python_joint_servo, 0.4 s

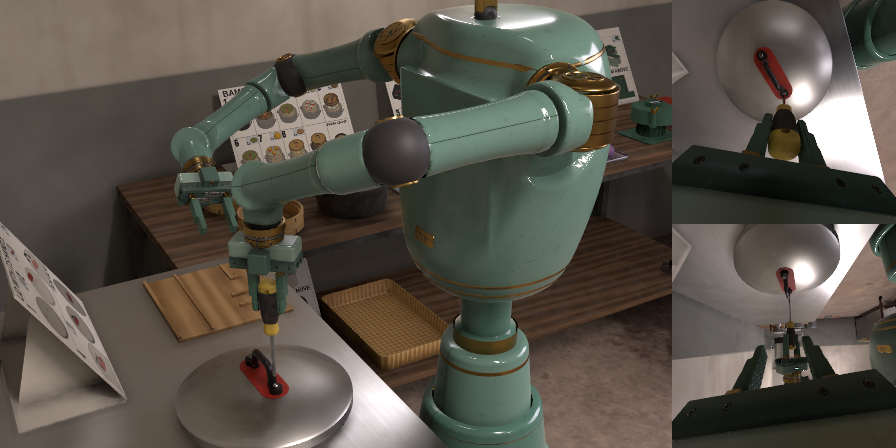R joints 54 67 -72 87 -56 68 56, 440 -267 268, 9 87 -48, -99 2 -16, 50. L joints 94 6 -115 82 -106 77 -78, 447 -3 230, 0 -1 -100, -76 65 -1, 33. Torso joints 472. Base. Camera 874 1126 913, -40 -82 -41, -89 46 -3
right.servo_j([0.940, 1.161, -1.262, 1.525, -0.980, 1.190, 0.978])
right.gripper.move(0.050)
left.servo_j([1.645, 0.101, -1.999, 1.429, -1.848, 1.350, -1.367])
left.gripper.move(0.033)
torso.move(0.472)
base.move(0.000, 0.000, 0.000)

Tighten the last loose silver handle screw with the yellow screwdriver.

right.servo_j([0.940, 1.160, -1.262, 1.524, -0.980, 1.190, 0.978])
left.servo_j([1.680, 0.108, -1.985, 1.451, -1.834, 1.379, -1.347])
left.gripper.move(0.000)
